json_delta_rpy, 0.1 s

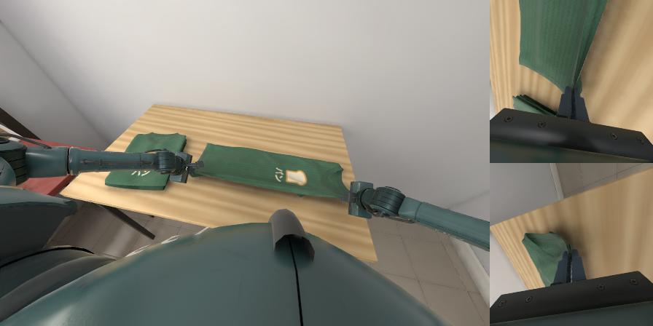R 477 -297 59, 51 2 -86, -86 0 -51, 5. L 479 333 56, 50 3 -86, -86 -1 -50, 4. Base. Head 12 50. Camera 105 16 623, 63 13 -77, 21 -98 0

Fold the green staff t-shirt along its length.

{"right": {"position": {"x": -3.3, "y": 0.1, "z": -4.2}, "grip": 0.05}, "left": {"position": {"x": -3.3, "y": 0.0, "z": -4.2}, "rotation": {"roll": 0.3, "pitch": -0.1, "yaw": 0.0}, "grip": 0.00}}
